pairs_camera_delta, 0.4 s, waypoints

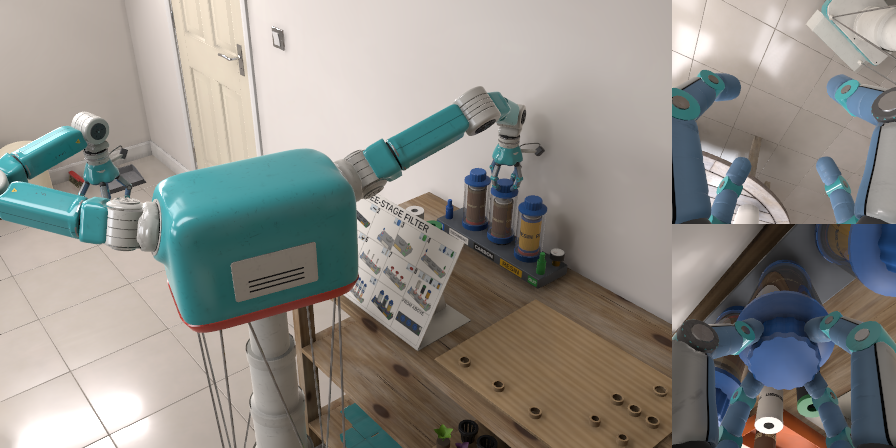R 491 -117 2144, 5 85 52, -80 35 -49, 43, tips 0 -28 123, 28 0 123, 0 28 123, -28 0 123. L -584 -50 1897, 4 85 52, 95 -19 23, 80, tips 0 46 123, 47 0 123, 0 -47 123, -46 0 123. Base. Camera 1259, -5 -85 -52

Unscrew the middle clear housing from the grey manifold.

R: position x=+0 y=+0 z=+0 rotation rx=+0.8 ry=+15.0 rz=+9.1 grip=+12 thumb thumb_x=+0 thumb_y=-7 thumb_z=+0 index index_x=+7 index_y=+0 index_z=+0 middle middle_x=+0 middle_y=+7 middle_z=+0 ring ring_x=-8 ring_y=+0 ring_z=+0 | L: position x=+0 y=+0 z=+0 rotation rx=-0.1 ry=+0.3 rz=+0.6 thumb thumb_x=+0 thumb_y=-1 thumb_z=+0 index index_x=+0 index_y=+0 index_z=+0 middle middle_x=+0 middle_y=+0 middle_z=+0 ring ring_x=+0 ring_y=+0 ring_z=+0 | base forward=+0 left=+0 turn_left=+0.0
